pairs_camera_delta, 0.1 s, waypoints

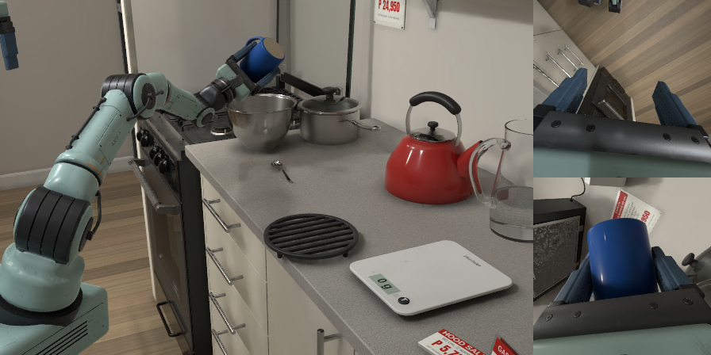R -8 -303 1566, 72 -62 31, 65 76 0, 80. L -578 -244 1282, 3 93 37, -92 -12 37, 94. Camera 545, -3 -93 -37

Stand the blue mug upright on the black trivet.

R: position x=+9 y=+5 z=-3 rotation rx=+4.3 ry=-3.5 rz=+7.3 grip=-10 | L: position x=+0 y=+0 z=+0
